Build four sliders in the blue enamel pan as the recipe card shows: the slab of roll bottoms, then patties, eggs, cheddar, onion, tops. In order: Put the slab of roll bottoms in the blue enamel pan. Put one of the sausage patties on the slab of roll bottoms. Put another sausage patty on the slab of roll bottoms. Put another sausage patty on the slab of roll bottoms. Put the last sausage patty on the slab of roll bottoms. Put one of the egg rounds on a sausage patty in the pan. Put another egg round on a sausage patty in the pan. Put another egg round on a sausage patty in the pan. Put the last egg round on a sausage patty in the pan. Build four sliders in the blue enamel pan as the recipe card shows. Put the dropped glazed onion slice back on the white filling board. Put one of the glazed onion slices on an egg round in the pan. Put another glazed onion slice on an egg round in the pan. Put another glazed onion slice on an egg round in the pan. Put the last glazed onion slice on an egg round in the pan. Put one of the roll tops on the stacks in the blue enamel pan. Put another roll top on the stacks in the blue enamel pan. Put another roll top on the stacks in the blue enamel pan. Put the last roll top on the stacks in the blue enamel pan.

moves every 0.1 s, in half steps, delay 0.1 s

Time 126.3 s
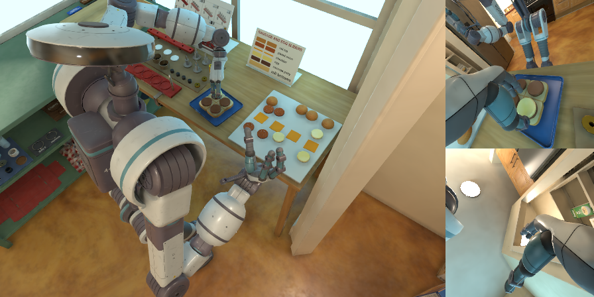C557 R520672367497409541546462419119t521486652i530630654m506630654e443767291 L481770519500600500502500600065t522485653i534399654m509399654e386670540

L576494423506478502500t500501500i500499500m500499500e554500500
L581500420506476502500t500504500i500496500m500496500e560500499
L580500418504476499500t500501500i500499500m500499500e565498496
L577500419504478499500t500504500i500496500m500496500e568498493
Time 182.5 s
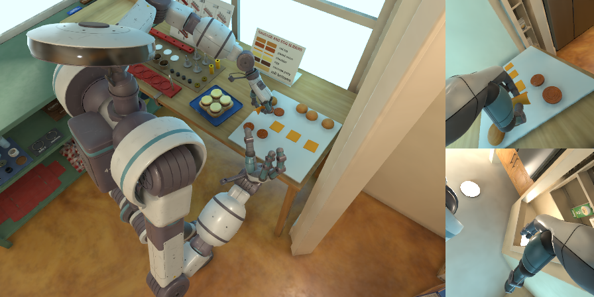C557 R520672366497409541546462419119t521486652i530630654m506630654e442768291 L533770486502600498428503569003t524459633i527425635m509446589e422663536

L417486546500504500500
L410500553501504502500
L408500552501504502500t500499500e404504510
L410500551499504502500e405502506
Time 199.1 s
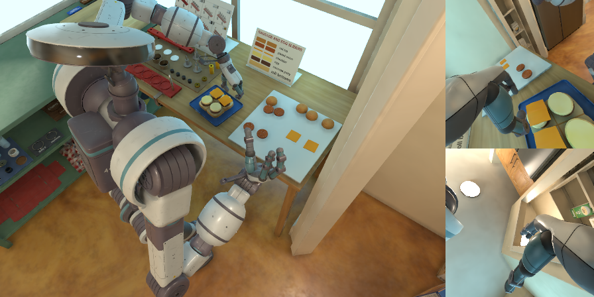C557 R520672367497409541546462419119t521486652i530630654m506630654e442767291 L502767506501600499430502571030t524477635i524407637m509445593e385660541

L588502432499494498500e597496494
L590500433499494496500i500500499e598492491
L592502433499494496500e599492485
L590504433499496498500e600494481
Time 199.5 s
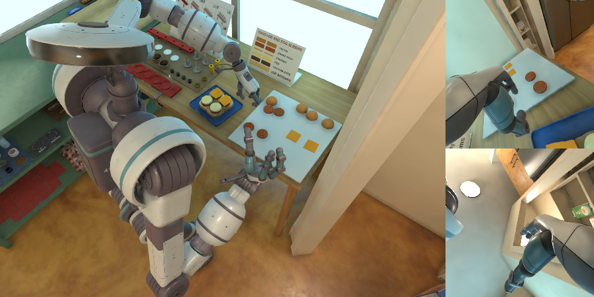C557 R520672367497409541546462419119t521486652i530630654m506630654e442768292 L522767492502600498427503568030t524477634i524407636m509445593e406658540

L592498435499496498500e602490475
L590502435499494498500e601490471
L590500433499494496500e600488466
L590500433499494496500e599490460
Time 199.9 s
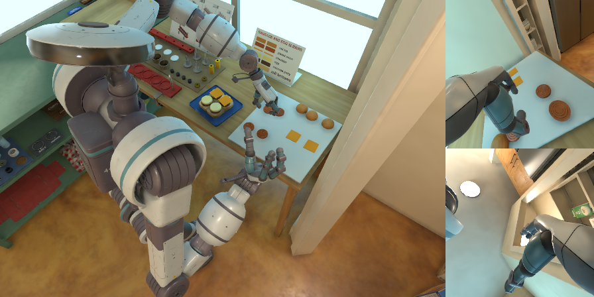C557 R520672367497409541546463419119t521486652i530630654m506630654e442767292 L541767478503600497425504565030t524477634i524407635m509445593e428657534

L590502435499494498500e597492455
L592498435499494498500e594492450
L587506436499496498500e590498447
L571526449499496496500e574516453
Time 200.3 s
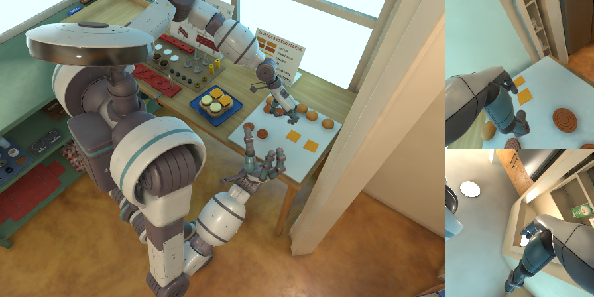C557 R520672367497409541546463419119t521486652i530630654m506630654e442767292 L561767463504600496422506562030t524477634i524407635m509445593e449655525

L550548466e555532465
L525552484e530538479
L507544496
L501522504
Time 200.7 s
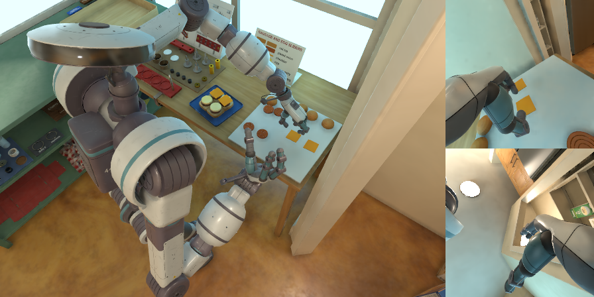C557 R521672367497409541546462419119t521486652i530630654m506630654e442768291 L570776456505600495421507561030t524477634i524407635m509445593e462661517

hold
hold
hold
L504516501500496500500
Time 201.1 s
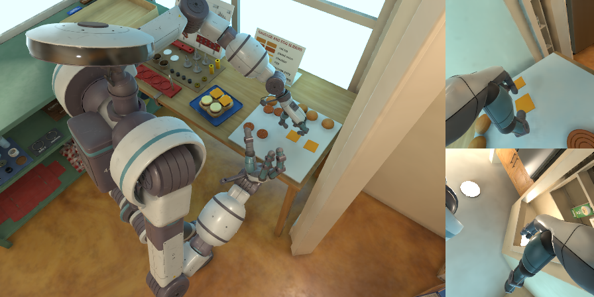C557 R520672367497409541546462419119t521486652i530630654m506630654e442767291 L570777457506600495421508561030t524477634i524407635m509445593e462663517

L508530500500494500500
L506534500
L504530499502498501500
L502518501
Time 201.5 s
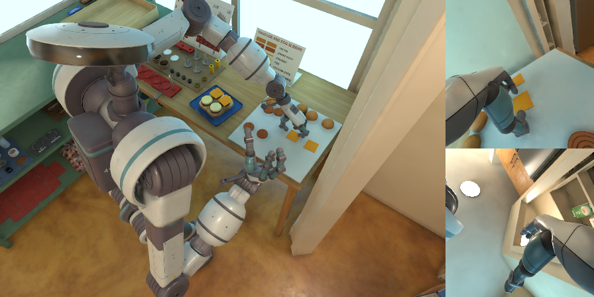C557 R520672367497409541546462419119t521486652i530630654m506630654e442767291 L571783457506600496420507559030t524477634i524407635m509445593e463666516

hold
hold
hold
hold
L500504500
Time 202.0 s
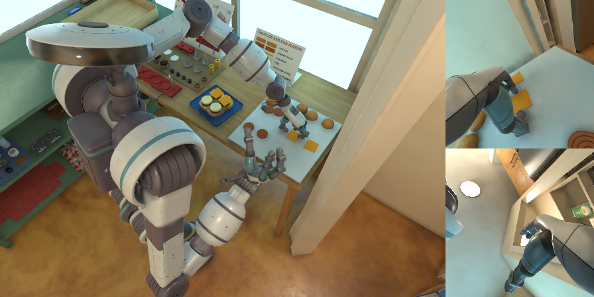C557 R520672367497409541546462419119t521486652i530630654m506630654e442767291 L571785457506600496419507559030t524477634i524407635m509445593e464667515

L500508500
L500512500
L500510500
L500500500
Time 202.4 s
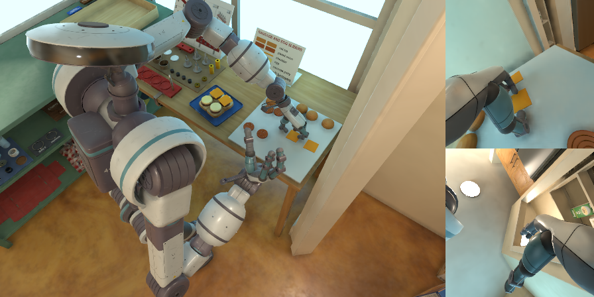C557 R520672367497409541546462419119t521486652i530630654m506630654e442767291 L571786457506600496419507559030t524477634i524407635m509445593e464668514

hold
hold
hold
hold
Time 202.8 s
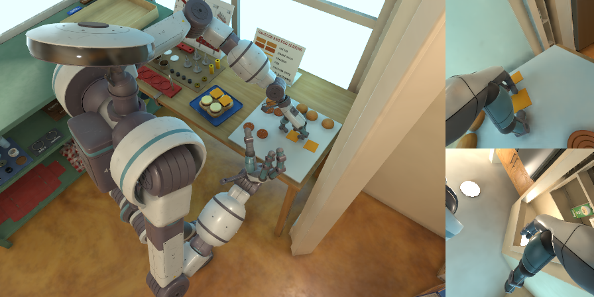C557 R520672367497409541546462419119t521486652i530630654m506630654e442767291 L571786457506600496419507559030t524477634i524407635m509445593e464668514

hold
L503500495498500499500
L508500492
L508500492499500502500
L508502494501500502500
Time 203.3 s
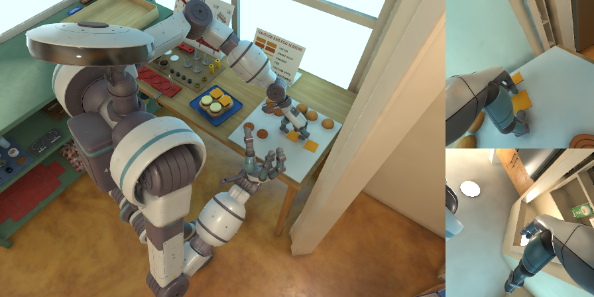C557 R520672367497409541546462419119t521486652i530630654m506630654e442767291 L572786456506600496419507559030t524477634i524407635m509445593e465669514

L505504495503500505500
L503504497504500507500
hold
L500502500502500501500
